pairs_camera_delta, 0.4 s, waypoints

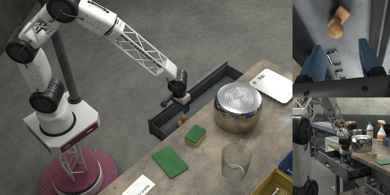R 184 51 1862, 18 69 70, -67 -43 60, 55. Camera 2256, -7 -70 -72

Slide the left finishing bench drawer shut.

position x=-45 y=-72 z=+37 rotation rx=-10.9 ry=+7.6 rz=-5.6 grip=-40
